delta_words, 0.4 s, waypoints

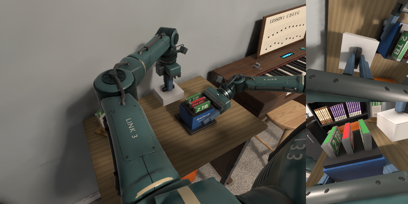R 142 514 473, -84 34 -42, -45 0 89, 88. L 30 436 559, 1 100 1, 45 1 -89, 13. Base. Camera 553, -5 68 73, 100 8 0

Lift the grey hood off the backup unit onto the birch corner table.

R up 1 tipaway 1 ccw 1 close 10 L left 6 down 56 near 3 tipleft 1 close 13 B500500500
